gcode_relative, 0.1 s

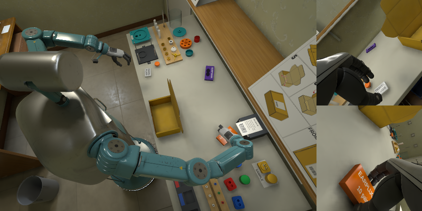R 536 -463 20, 40 -5 -91, 13 99 0, 55, tips 16 10 124, 21 80 125, 4 80 125. L 421 259 203, 11 -9 -99, -76 64 -14, 37, tips 15 -21 124, 22 -72 125, 5 -72 125. Base. Camera 141 -474 993, 24 40 -88, 70 -70 -13

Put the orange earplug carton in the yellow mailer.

T1 G91 G1 X-8.0 Y5.1 Z11.9 A0.0 B0.0 C0.0 S39.7
T2 G91 G1 X0.0 Y0.0 Z0.0 A0.0 B0.0 C0.0 S36.4
